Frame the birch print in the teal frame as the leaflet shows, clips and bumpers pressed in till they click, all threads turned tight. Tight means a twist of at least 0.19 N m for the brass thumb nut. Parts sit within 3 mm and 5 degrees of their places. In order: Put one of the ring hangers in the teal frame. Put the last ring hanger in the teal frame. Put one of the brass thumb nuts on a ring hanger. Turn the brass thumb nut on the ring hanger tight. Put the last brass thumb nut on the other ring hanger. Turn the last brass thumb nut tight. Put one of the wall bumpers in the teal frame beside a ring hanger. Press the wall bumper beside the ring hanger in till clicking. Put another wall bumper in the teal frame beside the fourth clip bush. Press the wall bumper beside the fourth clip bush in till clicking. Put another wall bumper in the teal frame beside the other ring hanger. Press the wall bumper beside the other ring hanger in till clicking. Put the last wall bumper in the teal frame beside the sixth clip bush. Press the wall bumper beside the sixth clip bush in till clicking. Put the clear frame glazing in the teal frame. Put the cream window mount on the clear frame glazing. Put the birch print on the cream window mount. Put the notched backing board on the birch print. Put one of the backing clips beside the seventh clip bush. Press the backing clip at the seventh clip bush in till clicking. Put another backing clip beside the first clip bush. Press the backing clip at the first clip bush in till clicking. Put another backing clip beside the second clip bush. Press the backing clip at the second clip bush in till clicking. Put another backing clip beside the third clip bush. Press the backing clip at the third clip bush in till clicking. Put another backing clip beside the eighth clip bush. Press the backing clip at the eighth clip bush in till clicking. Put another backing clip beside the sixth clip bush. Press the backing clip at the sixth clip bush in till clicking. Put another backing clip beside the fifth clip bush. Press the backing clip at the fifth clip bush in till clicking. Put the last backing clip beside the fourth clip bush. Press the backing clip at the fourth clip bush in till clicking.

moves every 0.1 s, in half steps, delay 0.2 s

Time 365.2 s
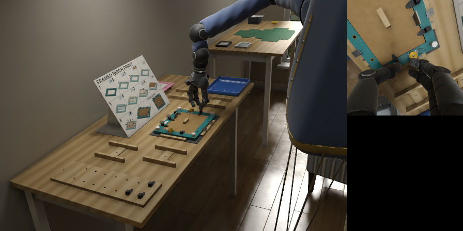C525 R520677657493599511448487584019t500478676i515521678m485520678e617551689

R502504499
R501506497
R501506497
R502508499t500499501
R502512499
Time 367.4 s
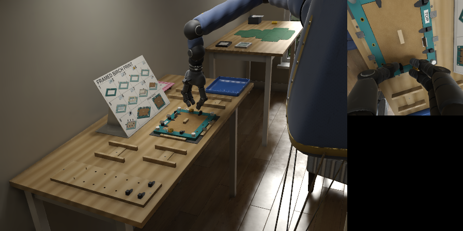C525 R513670643493599511427488567023t500475678i515520678m485521678e603549688

R447498382500434493500e373496463
R449498381500434493500
R450498382500436493500
R447496382498436494500e386500445
R447498382498434494500
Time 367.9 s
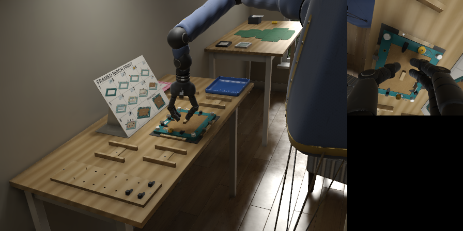C525 R498671611495599509401494510021t500478677i515520678m485521678e568547679

R447498382498434494500e389500431
R447498382498434494500e395496425
R448498383500434496500e398494420
R451498384500434496500
R447494382498434497500
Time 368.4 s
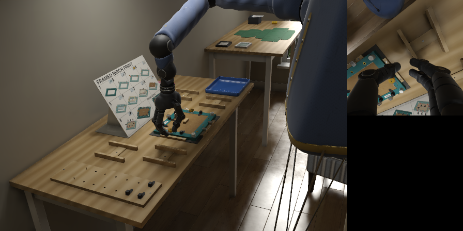C525 R483670579497600506414500450021t500478677i515520678m485521678e535545660

R450502382497434495500e419504412
R446496383498434497500e422494410
R446496383498434497500e428496406
R447496382496436498500e433498400
R450502382496436498500e439504399
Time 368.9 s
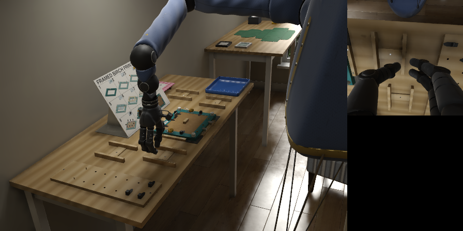C525 R468671547499600504460503408021t500478677i515520678m485521678e509545634

R447498382497434499500e444498398
R448506383497434499500e448502393
R454522392497438499500e455512398
R460534405497446499500e463518402
R473532436497464499500e476516434
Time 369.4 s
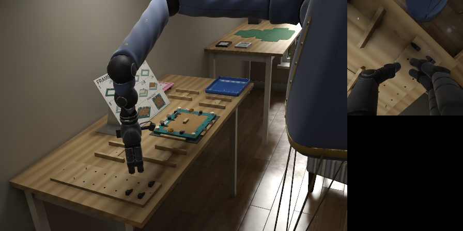C525 R453671515500600502522502402021t500478677i515520678m485521678e492543604

R484520465498482501500e488514470
R495510489499492503500
hold
R502496499498500501500
hold
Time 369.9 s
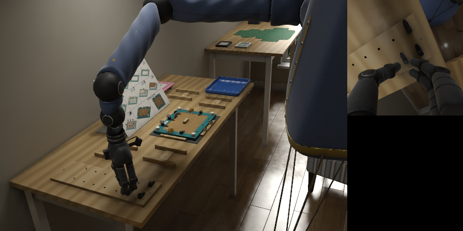C525 R446679500501600501550500413021t500478677i515520678m485521678e486547588

R502500496
R502508496
R501516497
R501518497
R501516497
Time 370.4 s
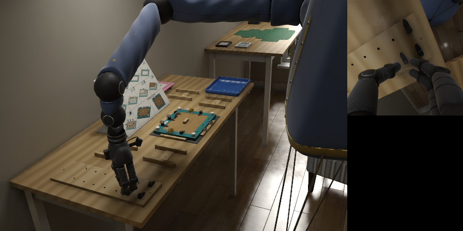C525 R446679500500600500550500413021t500478677i515520678m485521678e486547589

R501512497
R501506497
R502502499
hold
hold
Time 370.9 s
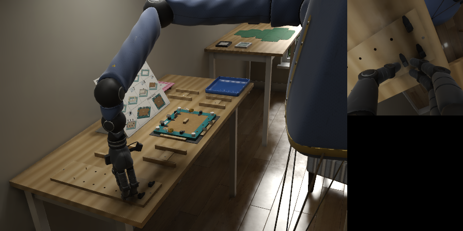C525 R446683499500600500550500413020t500478677i515520678m485521678e486550588

Rt500505500i500495500m500495500
R502500499500502500500
Rt500505500i500495500m500495500
Rt500505500i500495500m500495500
R502500496t500505500i500495500m500495500
Rt500505500i500495500m500495500
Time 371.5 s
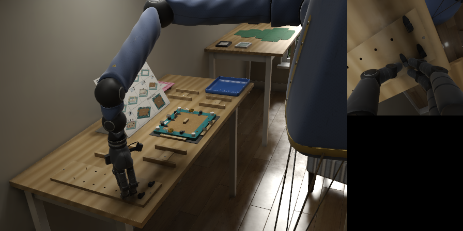C525 R446683500500600500549500413011t500482677i515516678m485516678e486550588

Rt500501500i500499500m500495500
Rm500495500
Rt500503499i500497499m500499500
Rt500506498i500494498m500498499
Rt500508497i500493497m500498498
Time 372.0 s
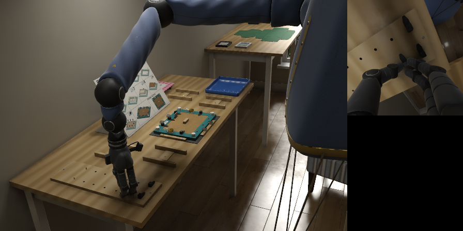C525 R446683500500600500549500413004t500484677i515514679m485509678e486550588

hold
hold
Ri500493498
R503496498
R503492498
